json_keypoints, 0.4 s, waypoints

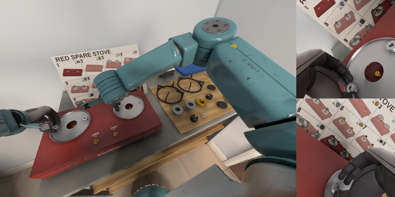R 505 -13 924, 3 4 -100, 99 -13 2, 21, tips 14 29 125, 23 65 125, 6 65 125. L 502 237 917, 3 10 -99, -100 1 -3, 20, tips 15 -29 124, 24 -64 125, 6 -65 125. Base. Head -23 46. Camera 179 -31 1276, 64 -27 -72, -39 -92 0
{"right": {"points": [501.8, -18.5, 1044.3, 485.3, -10.5, 924.0, 525.6, -16.0, 925.0], "thumb": [14.4, 29.1, 124.5], "index": [23.4, 64.8, 125.5], "middle": [6.3, 64.7, 125.2]}, "left": {"points": [497.8, 225.8, 1036.3, 481.7, 237.6, 916.2, 522.1, 237.3, 917.6], "thumb": [15.2, -29.0, 124.1], "index": [23.5, -64.2, 125.4], "middle": [6.4, -64.7, 125.1]}, "base": [0.0, 0.0, 0.000], "head": [-0.398, 0.799]}

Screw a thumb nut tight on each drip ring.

{"right": {"points": [501.7, -18.5, 1044.3, 485.4, -10.5, 924.0, 525.3, -15.9, 925.0], "thumb": [14.6, 29.2, 124.5], "index": [23.2, 65.4, 125.2], "middle": [6.2, 64.3, 125.5]}, "left": {"points": [498.0, 229.8, 1033.8, 485.8, 237.4, 913.6, 517.2, 237.2, 914.5], "thumb": [15.2, -33.0, 124.1], "index": [23.5, -59.3, 125.3], "middle": [6.4, -59.7, 125.1]}, "base": [0.0, -0.1, 0.000], "head": [-0.396, 0.800]}
